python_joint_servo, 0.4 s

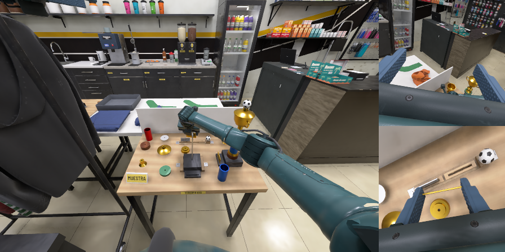R joints 69 9 -67 52 -144 77 63, 684 -123 107, 47 -18 -86, -36 -93 0, 59. L joints 150 -14 137 78 116 93 -94, 576 163 637, 55 -84 -7, -84 -54 -3, 110. Torso joints 395. Base. Camera 116 -15 560, 81 -14 -57, -17 -99 0
right.servo_j([1.207, 0.158, -1.177, 0.915, -2.520, 1.345, 1.091])
right.gripper.move(0.059)
left.servo_j([2.613, -0.252, 2.384, 1.360, 2.027, 1.631, -1.641])
left.gripper.move(0.110)
torso.move(0.395)
base.move(0.000, 0.000, 0.000)

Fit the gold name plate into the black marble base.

right.servo_j([1.253, 0.080, -1.305, 1.117, -2.484, 1.620, 1.514])
right.gripper.move(0.048)
left.servo_j([2.615, -0.253, 2.384, 1.358, 2.026, 1.630, -1.639])
